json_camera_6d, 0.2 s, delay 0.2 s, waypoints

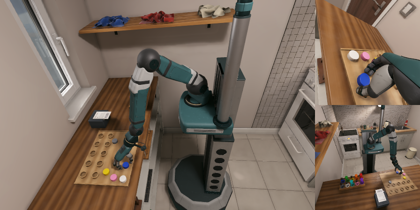R -179 332 968, 10 78 62, -87 37 -32, 44, tips 15 17 125, 21 76 126, 4 77 125. Base. Camera 870, -10 -78 -62
{"arm": {"position": [-0.179, 0.332, 0.968], "rotation": [0.483, 0.508, -0.713, -0.869, 0.374, -0.323], "gripper": 0.044, "thumb": [0.015, 0.017, 0.125], "index": [0.021, 0.076, 0.126], "middle": [0.004, 0.077, 0.125]}, "base": [0.000, 0.000, 0.000]}

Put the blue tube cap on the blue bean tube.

{"arm": {"position": [-0.179, 0.335, 0.970], "rotation": [0.483, 0.510, -0.712, -0.870, 0.372, -0.323], "gripper": 0.033, "thumb": [0.015, 0.024, 0.125], "index": [0.021, 0.070, 0.126], "middle": [0.004, 0.072, 0.125]}, "base": [0.000, 0.000, 0.000]}
